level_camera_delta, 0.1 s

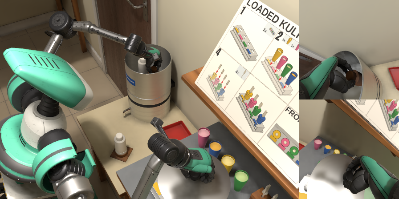R 114 863 518, 0 100 0, 95 0 32, 25, tips 15 26 124, 21 66 125, 4 66 125, -12 61 122, -28 63 109. L -4 990 1124, -1 100 0, -64 -1 -77, 23, tips 15 -28 124, 23 -67 125, 5 -65 126, -10 -43 56, -22 -42 51. Base. Camera 1887, -1 73 69, 100 2 0

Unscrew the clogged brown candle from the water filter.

R500499500500500500485t501525492i499487496m500489495l500500500 L500496500500527499501t499501500i500499500m500499500r500501500l500500500
